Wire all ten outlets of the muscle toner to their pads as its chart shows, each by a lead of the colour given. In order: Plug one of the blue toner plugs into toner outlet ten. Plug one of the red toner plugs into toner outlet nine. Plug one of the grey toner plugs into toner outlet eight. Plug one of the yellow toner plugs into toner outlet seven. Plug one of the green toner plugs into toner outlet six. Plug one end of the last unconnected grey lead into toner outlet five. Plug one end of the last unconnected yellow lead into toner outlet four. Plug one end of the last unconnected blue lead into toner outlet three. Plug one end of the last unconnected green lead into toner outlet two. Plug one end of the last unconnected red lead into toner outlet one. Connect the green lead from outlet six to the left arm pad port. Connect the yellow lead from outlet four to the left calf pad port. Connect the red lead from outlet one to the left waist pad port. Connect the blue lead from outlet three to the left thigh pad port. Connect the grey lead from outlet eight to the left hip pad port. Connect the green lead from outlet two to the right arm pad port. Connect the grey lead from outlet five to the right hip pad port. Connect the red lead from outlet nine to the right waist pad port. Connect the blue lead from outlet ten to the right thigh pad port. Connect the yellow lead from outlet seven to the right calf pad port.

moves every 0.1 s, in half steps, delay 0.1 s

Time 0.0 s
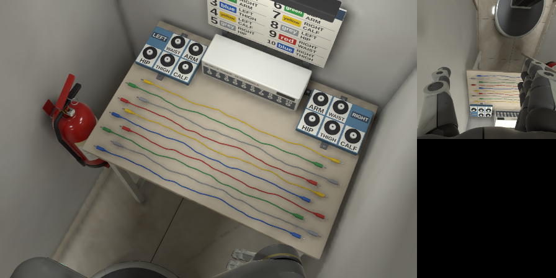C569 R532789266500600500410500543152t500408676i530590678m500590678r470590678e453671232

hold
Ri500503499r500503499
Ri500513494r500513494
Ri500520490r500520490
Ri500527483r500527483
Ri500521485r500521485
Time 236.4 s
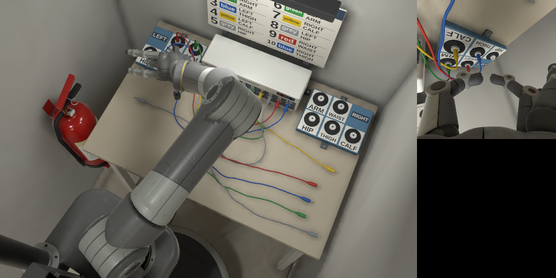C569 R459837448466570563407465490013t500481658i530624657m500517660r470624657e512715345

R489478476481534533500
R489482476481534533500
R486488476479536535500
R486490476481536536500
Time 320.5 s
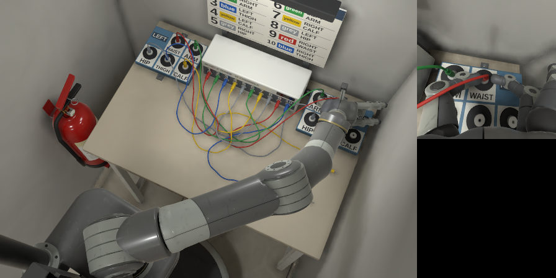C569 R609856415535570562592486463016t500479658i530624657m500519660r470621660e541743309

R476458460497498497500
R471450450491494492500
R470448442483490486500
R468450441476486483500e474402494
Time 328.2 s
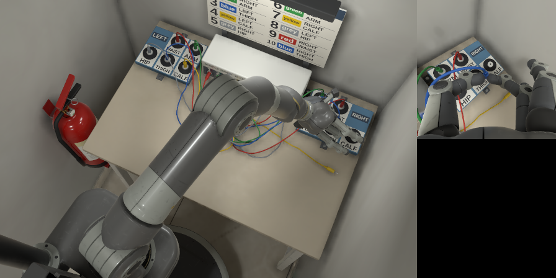C569 R598839392569571512531486406004t500484658i530594676m500512661r470595676e510709343

R506546515516510503500
R504536508507504501500
R500526503t500515491m500476485r500499500
R500516500t500511493i500498501m500481489r500497501
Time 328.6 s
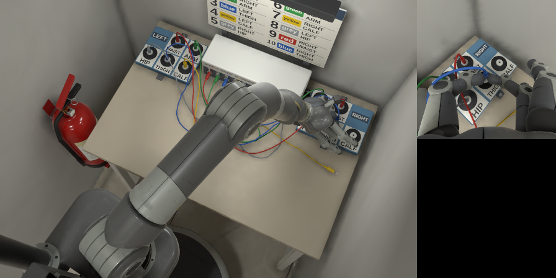C569 R600849396569571515522499402004t500484658i530594676m500512661r470595676e514718344

R500510500t500508495i500497502m500487492r500497502
Rt500509495i500498501m500486492r500499501
Ri500501500r500501500
hold
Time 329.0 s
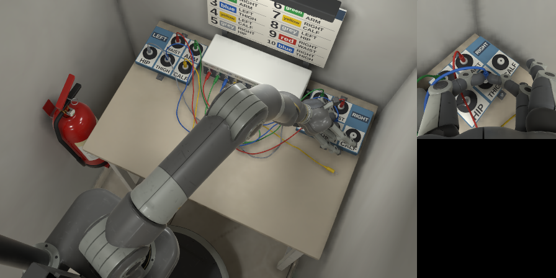C569 R600852396569571515522500402004t500484659i530592677m500511661r470592677e515720345

hold
hold
R498506499504502498500
R498512499507502498500
R500514497507500498500
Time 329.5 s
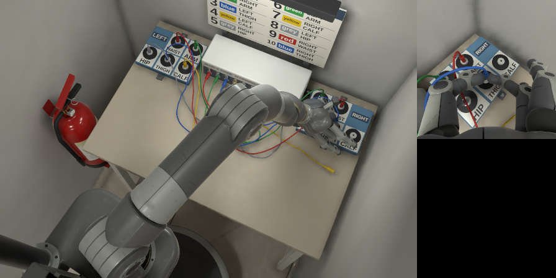C569 R599852396570570516521501402004t500484659i530594677m500511661r470593677e515721345

R500514500
R497512500
R497510500
hold
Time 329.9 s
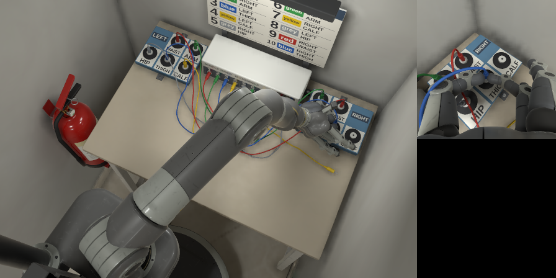C569 R599855396570569518521503402004t500484659i530594677m500511661r470593677e517723344

R501502498
hold
hold
R500502500
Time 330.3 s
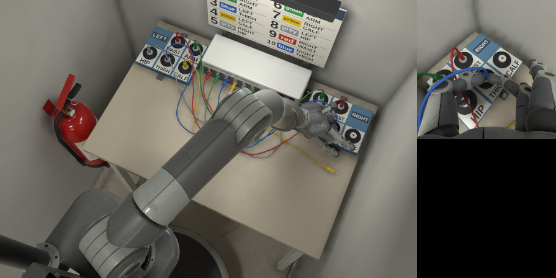C569 R599856396570569518521503402004t500484659i530594677m500511661r470593677e518724344

R500506500
R500508500m500485491r500501499
R500510500t500511493i500501499m500483489
R500512500t500512493m500480488
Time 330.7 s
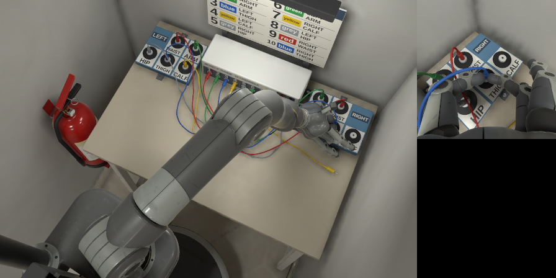C569 R599856396570569518521503402004t500484659i530594677m500511661r470593677e518724344

R500512500t500514491m500478486
R500508500t500515490m500476484
Rt500517489m500474482
hold
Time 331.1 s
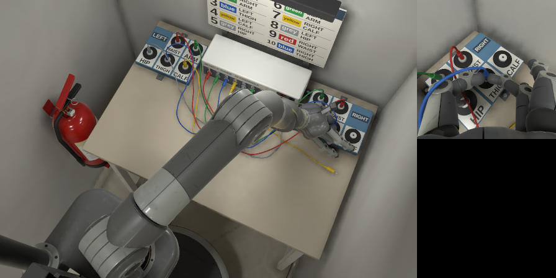C569 R599857396570569518521504402004t500484659i530595676m500511661r470594676e518725344

hold
R500502500t500515490i500503499m500477484r500503499
R500500500t500507494i500513493m500488491r500513493
R500498500t500498498i500520488m500502497r500525485
